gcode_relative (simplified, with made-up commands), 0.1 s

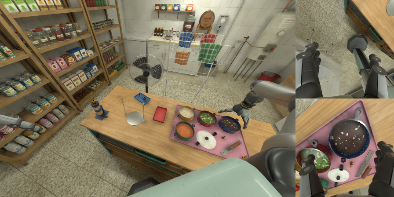R 359 -762 106, -1 0 -100, -89 -46 1, 126, tips 0 -88 137, 23 86 139, 0 86 139, -23 86 139. L 392 368 448, 0 0 -100, 0 -100 0, 126, tips 0 76 145, 23 -74 147, 0 -74 147, -23 -74 147. Base. Head -16 45. Camera 132 -25 755, 68 -19 -71, -28 -96 0

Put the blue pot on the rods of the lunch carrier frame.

T1 G91 G1 X-0.6 Y-3.8 Z-1.4 A-0.1 B-0.1 C0.4 S126.1
